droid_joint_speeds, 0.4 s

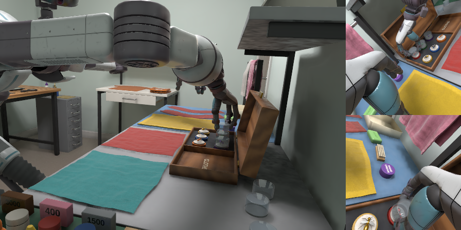R joints 132 19 -102 89 71 -51 45, 828 147 850, 0 0 -100, 81 58 0, 42, tips 21 25 153, 30 87 155, 6 88 154. L joints 103 77 -52 112 95 -69 -6, 678 376 967, 0 0 -100, -77 64 0, 119, tips 22 14 152, 30 -130 154, 6 -130 154. Torso joints 290. Camera 648 -844 1096, -3 98 -22, 100 5 6

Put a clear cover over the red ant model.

[-0.04, 0.00, -0.01, 0.00, -0.04, 0.02, 0.02, 0.77, -0.002, 0.000, 0.000, 0.000, 0.000, 0.000, 0.000, 0.000, 0.000, 0.00, 0.00, 0.00, 0.00, 0.00, 0.00, 0.00, 0.00, 0.000, 0.000, 0.000, 0.000, 0.000, 0.000, 0.000, 0.000, 0.000, 0.000]
